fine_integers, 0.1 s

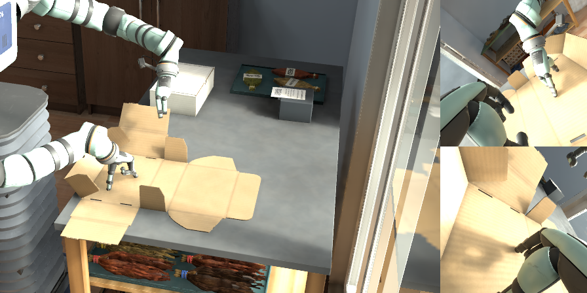R 436 -14 11, 1 0 -100, 56 83 1, 56, tips 11 -9 104, 11 83 105, 5 37 56. L 505 132 150, 1 -8 -100, -23 97 -8, 21, tips 13 -14 90, 14 -58 91, 5 -38 59. Base. Camera 942 -1353 982, -15 84 -51, 98 20 4
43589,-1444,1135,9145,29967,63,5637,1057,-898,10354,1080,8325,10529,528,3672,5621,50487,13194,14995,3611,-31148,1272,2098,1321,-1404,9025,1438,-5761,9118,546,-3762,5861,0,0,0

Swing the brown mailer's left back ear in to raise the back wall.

43439,-1589,69,9136,30026,-99,4160,1257,-398,10454,1280,8326,10529,525,3667,5685,53962,13432,12324,3342,-31216,578,1669,1421,-1904,9025,1434,-5844,9118,546,-3662,6261,-3,8,-1
